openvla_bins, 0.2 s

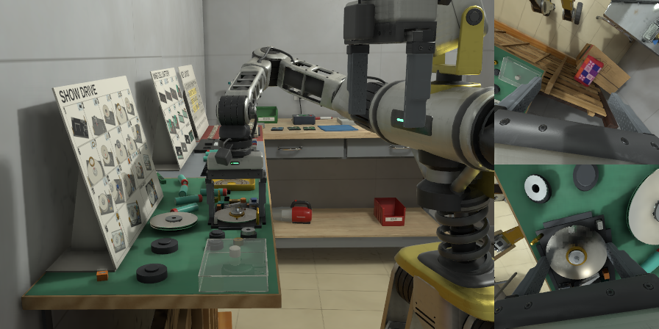R -22 96 1026, 2 98 22, -100 1 2, 92. L 154 -62 557, 1 98 22, 27 21 -94, 110. Base. Camera 1348, -2 -98 -22

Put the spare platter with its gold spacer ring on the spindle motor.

128 130 128 128 128 128 185 128 128 128 128 128 128 255 128 128 128
